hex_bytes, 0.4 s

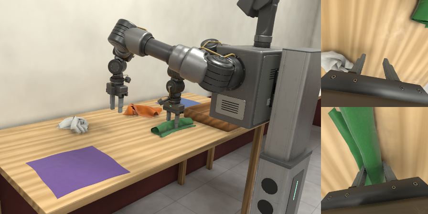R 99 525 1474, 0 100 0, -71 0 70, 43. L -186 425 1371, 0 100 1, 72 0 -70, 50. Base. Camera 1346, 2 28 96, 100 -7 0

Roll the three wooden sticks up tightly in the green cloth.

7FE8CD804800800800A3F8008008008008008008BE800800800
